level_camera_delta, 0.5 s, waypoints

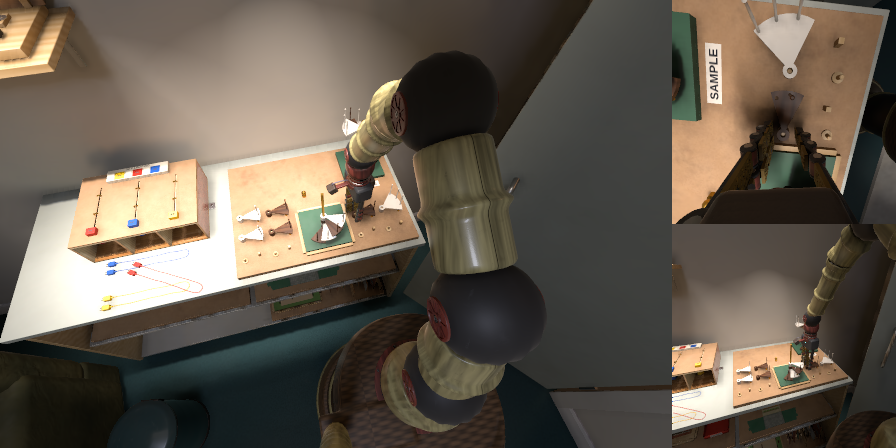R 65 828 526, 0 100 0, 38 0 -92, 34. Camera 876, 0 86 50, 100 0 0

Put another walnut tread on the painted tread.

R500501499500500500466
